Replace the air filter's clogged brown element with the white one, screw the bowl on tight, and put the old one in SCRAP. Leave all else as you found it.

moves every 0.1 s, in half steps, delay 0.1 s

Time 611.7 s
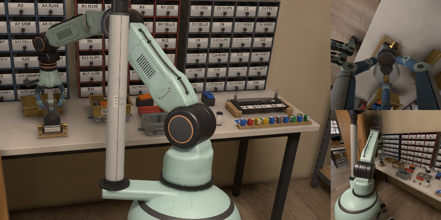C525 R401657591500600500473500596050t500468647i530516648m471517647e472567549

Rt500525488i467483481m532481481
Ri467483482m532482482
R500498500500482500500t500524489
R500498500500452500500
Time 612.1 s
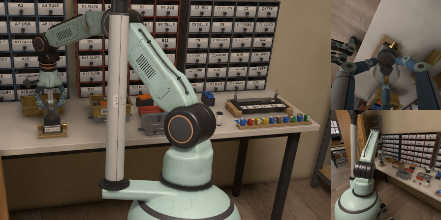C525 R401657591500600500473500596048t500469646i529515646m472516646e472567549

R500496502500424500500
R500496502500406500500
R500496500500398502500
R500496500500394502500
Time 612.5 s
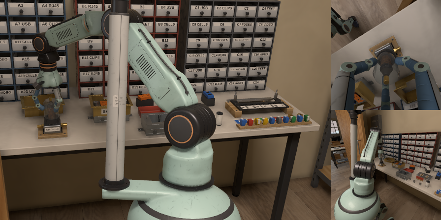C525 R401657591500600500422500562048t500469646i528516646m471515646e472567549

R500496500500394500500
R498496500500394500500
R500494500500394500500m533484482
R500494500500396500500
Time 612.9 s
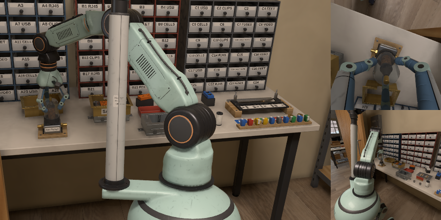C525 R401657591500600500401500486048t500469646i528516646m471515646e472567549

R500494498500394500500
R500494498500396500500
R500494498500396500500
R500494498500394500500
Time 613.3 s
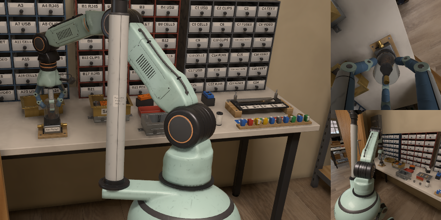C525 R401657591500600500441500419048t500469646i528515646m472516646e472567549

R500494498498396500500
R500492498498396500500
R502492498500394502500
R502492498500394502500
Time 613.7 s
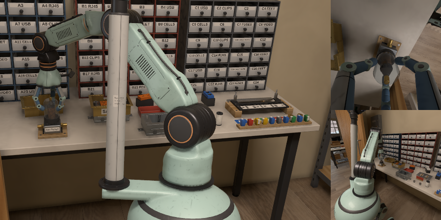C525 R401657591500600500517500401048t500469646i528515646m472516646e472567549

R502492498500408500500
R502492498500426500500
R502496498500454500500
R500502500500480500500
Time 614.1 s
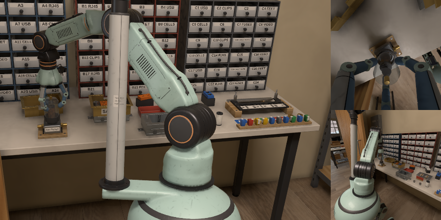C525 R401656591500600500572500431048t500470646i529515646m472516646e472567549

hold
R502500500500500500500
hold
R500486500
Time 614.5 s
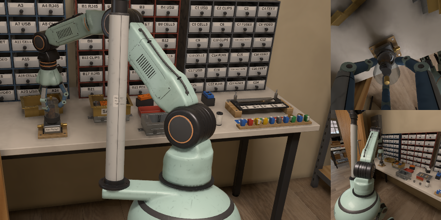C525 R401656591500600500575500434048t500470646i529515646m472516646e472567549

R498462500500502500500
R498436500500504500500
R498418502500504500500
R520420504500506500500
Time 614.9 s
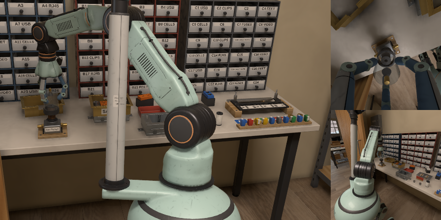C525 R401646591500600500574500433048t500470645i529515646m472516646e473565548

R561442507500510500500
R591470511498512500500
R603492512498512500500
R595522512500512498500
